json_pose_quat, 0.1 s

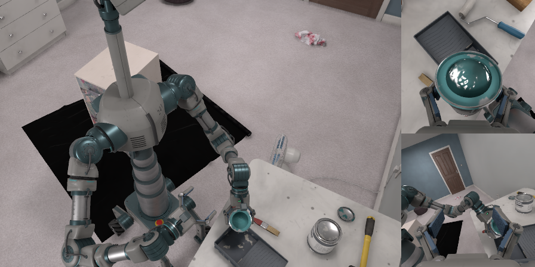R 454 -67 403, -4 100 -7, 95 1 -30, 96. L 527 63 134, 39 -39 -83, -70 -71 0, 86. Base. Camera 824 -447 1399, -45 45 -77, 72 70 -1
{"right": {"position": [0.454, -0.067, 0.403], "rotation": [0.556, -0.582, -0.443, -0.394], "gripper": 0.096}, "left": {"position": [0.527, 0.063, 0.134], "rotation": [0.109, 0.886, -0.362, 0.267], "gripper": 0.086}, "base": [0.000, 0.000, 0.000]}

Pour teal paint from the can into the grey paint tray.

{"right": {"rotation": [0.556, -0.582, -0.444, -0.394]}, "left": {"position": [0.527, 0.063, 0.135], "rotation": [0.109, 0.887, -0.362, 0.266], "gripper": 0.070}}
